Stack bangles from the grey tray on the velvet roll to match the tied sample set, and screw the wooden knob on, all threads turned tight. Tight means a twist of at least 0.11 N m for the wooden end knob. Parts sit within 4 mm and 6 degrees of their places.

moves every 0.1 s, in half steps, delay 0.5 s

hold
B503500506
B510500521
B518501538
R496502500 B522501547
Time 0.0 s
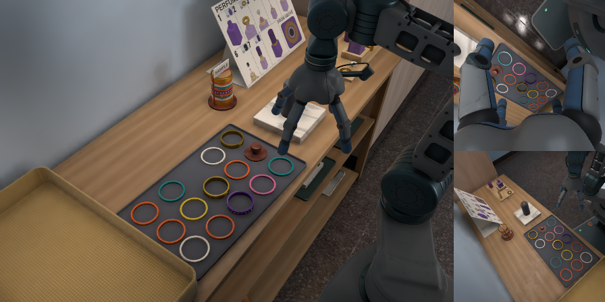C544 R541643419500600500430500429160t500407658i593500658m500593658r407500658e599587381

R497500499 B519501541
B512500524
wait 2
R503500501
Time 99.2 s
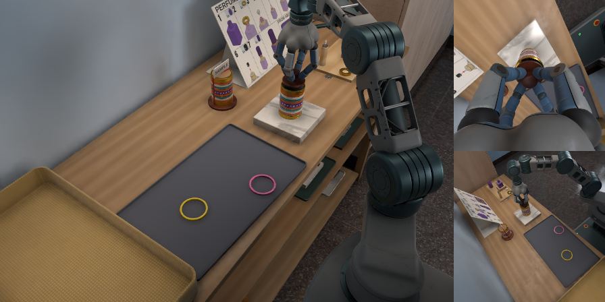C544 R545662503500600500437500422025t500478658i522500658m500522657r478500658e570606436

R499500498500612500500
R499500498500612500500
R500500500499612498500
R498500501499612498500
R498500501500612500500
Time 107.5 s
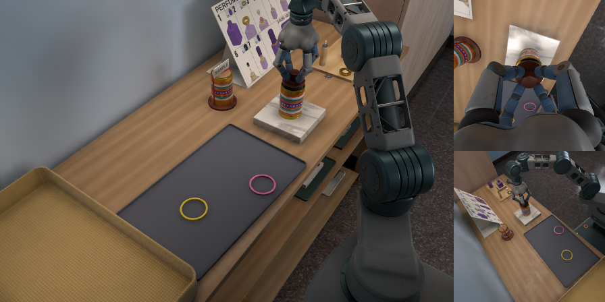C544 R545663503500600500540500408027t500477658i524500657m500523658r477500658e571606439

Rt500513495i484500492m500481491r519500491
hold
hold
hold
R500498500500520500500
R500498500500564500500
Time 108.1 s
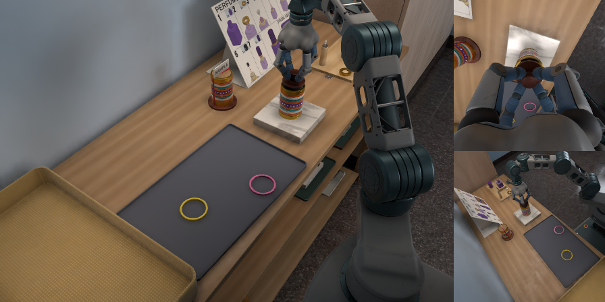C544 R545663503500600500540500408025t500478657i522500657m500522657r478500657e571606439

R499500498500598500500t500513494i483500491m500480490r520500490
R499500498500612500500t500515493i480500490m499478489r522500489
R500500500500610500500t500516492i478500488m499476487r525500487
R498500501500602500500t500517491i477500487m499474486r526500486e499504491
R500498500501596497500
R500498500500600500500m499475486
R500498500500604500500
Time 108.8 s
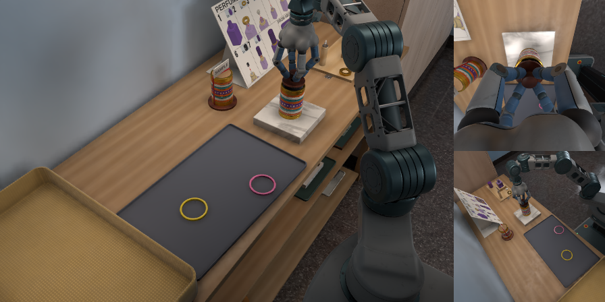C544 R545663503499600500480500402025t500478657i522500657m500522657r478500657e571605437

R500498500500608500500e484512501
R500498500500612500500
R500500500500612500500
R500500500500612500500
R500500500500612500500
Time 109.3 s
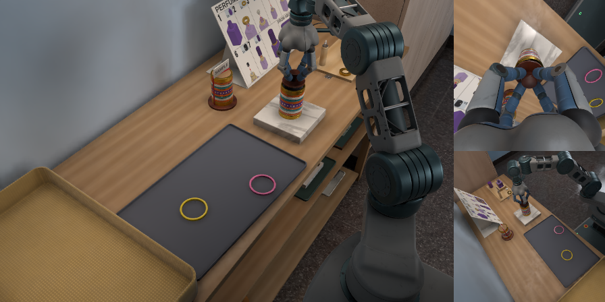C544 R545663503500600501414500450025t500478657i522500657m500522657r478500657e569605435

R500500500499612498500
R500500500499612498500
R500500500501614497500
R500500500502612499500
R500500500500612500500
